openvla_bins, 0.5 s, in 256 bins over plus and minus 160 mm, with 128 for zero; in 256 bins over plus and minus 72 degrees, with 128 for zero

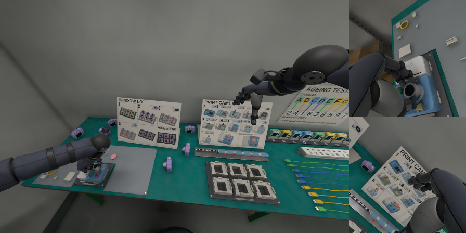R 262 -20 439, 0 76 65, -11 -64 76, 96, tips 15 -12 123, 21 106 124, 4 106 125, -13 107 122, -28 104 102. L -409 256 602, 0 76 65, 99 -9 11, 19, tips 15 -30 124, 25 -63 126, 6 -64 125, -9 -40 59, -21 -39 54. Base. Camera 657, 0 -76 -65

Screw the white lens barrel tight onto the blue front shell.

128 128 128 128 128 128 255 128 128 128 128 128 128 128 128 128 128 128 128 128 128 128 128 129 130 128 187 177 11 128 133 131 128 125 129 129 125 130 127 127 127 128 127 127 128 128 128
